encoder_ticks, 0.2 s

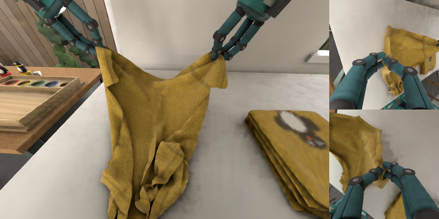R joints 91 61 -83 97 -79 57 -65, 519 -121 167, 14 36 -92, 48 -84 -25, 0, tips 0 -10 146, 12 4 147, -12 4 146. L joints 58 63 -39 96 -88 72 -60, 525 206 181, 20 -48 -86, -20 -88 44, 0, tips 0 7 146, 12 -5 147, -12 -5 147. Torso joints 481. Base. Head 3 42. Camera 192 5 262, 74 4 -67, 5 -100 0
3083,2738,1102,3150,1145,2692,1305,0,0,-10,146,12,4,147,-12,4,146,2710,2769,1605,3143,1052,2871,1361,0,0,7,146,12,-5,147,-12,-5,147,481,0,0,2048,2083,2527

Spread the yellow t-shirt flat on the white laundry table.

3087,2800,1129,3198,1180,2674,1300,0,0,16,131,12,-18,135,-12,-15,136,2715,2794,1634,3183,1078,2876,1333,0,0,-20,130,12,17,136,-12,16,136,480,0,0,2048,2083,2527
